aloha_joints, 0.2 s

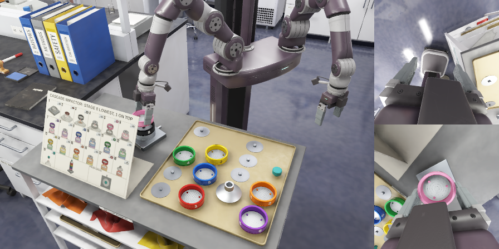R joints 91 38 -5 121 -1 12 1, 56 -605 122, -1 -24 -97, -100 2 0, 88. L joints -21 31 23 90 0 36 21, 449 35 107, 0 0 -100, 0 -100 0, 94. Torso joints 706. Base. Camera 1050 -918 877, -70 36 -62, 49 87 -4
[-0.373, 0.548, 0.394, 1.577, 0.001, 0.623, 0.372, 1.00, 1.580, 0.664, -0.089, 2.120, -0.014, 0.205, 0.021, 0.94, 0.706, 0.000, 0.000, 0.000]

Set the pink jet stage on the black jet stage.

[-0.374, 0.549, 0.394, 1.577, 0.001, 0.623, 0.373, 1.00, 1.580, 0.678, -0.081, 2.116, -0.017, 0.184, 0.024, 0.83, 0.706, 0.000, 0.000, 0.000]
